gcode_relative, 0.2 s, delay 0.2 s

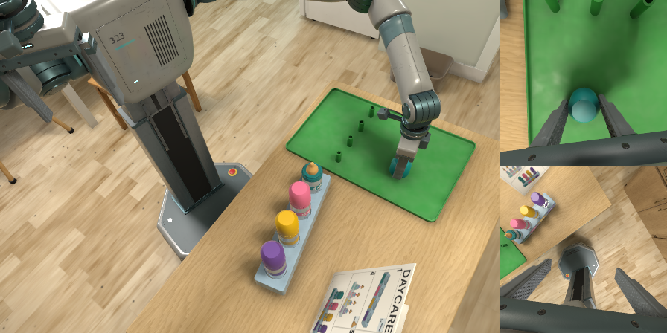R 338 -216 545, 0 0 -100, -50 -87 0, 128. L 670 409 28, 0 0 -100, -43 90 0, 59. Base. Camera 946 -227 998, -51 26 -82, 63 76 -14

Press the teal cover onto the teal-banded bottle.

T2 G91 G1 X-0.1 Y-0.2 Z-0.7 A0.0 B0.0 C0.0 S53.3
